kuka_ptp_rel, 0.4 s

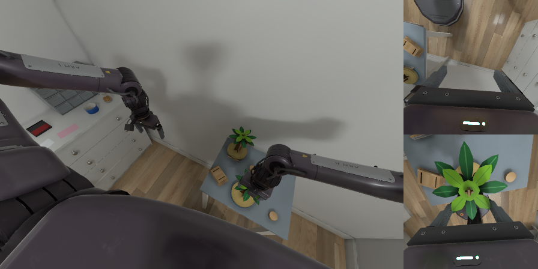R joints 78 38 -110 115 -69 -19 2, 346 -127 202, 0 0 -100, -30 -95 0, 87. L joints -42 121 18 108 -56 13 128, 427 389 318, 0 0 -100, 0 100 0, 110. Torso joints 901. Base. Camera 126 25 844, 57 19 -80, 32 -95 0

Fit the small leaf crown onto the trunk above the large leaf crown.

R: PTP_REL {A1 -0.08, A2 0.05, A3 -0.06, A4 -0.02, A5 0.10, A6 -0.09, A7 -0.10}
R: GRIP(105.7)
